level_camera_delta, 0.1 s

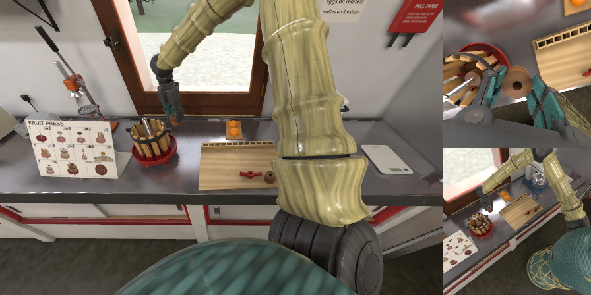R -228 472 691, 1 100 0, 84 -1 -54, 51. Base. Head -40 45. Camera 752, 0 71 71, 100 0 0

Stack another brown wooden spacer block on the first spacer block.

R443480501500500501490 B500500500 E500500
